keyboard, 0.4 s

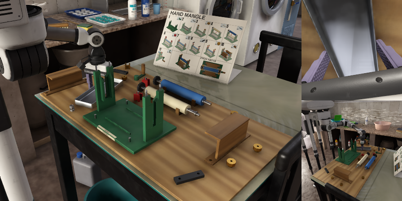R -218 572 1120, 0 100 1, -90 0 44, 89. Base. Camera 609, 0 49 87, 100 0 0

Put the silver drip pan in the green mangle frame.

> d3 r64 w1 x10
